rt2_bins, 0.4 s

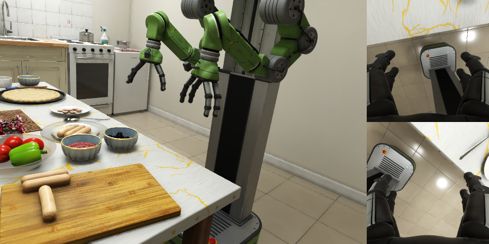R 316 -218 930, 12 -1 -99, 63 -77 9, 126, tips 18 -74 147, 18 74 147, -18 74 147, -18 -74 147. L 367 125 931, 7 -7 -100, -19 -98 5, 120, tips 18 68 147, 18 -68 147, -18 -68 147, -18 68 147. Camera 1030 689 1151, -69 -65 -31, -71 70 11

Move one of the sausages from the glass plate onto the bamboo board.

0 128 128 128 128 128 128 0 128 128 128 128 128 128 128 128 128 128 128 128 176 74 134 110 132 160 70 128 123 128 128 138 128 128 138 128 128 118 128
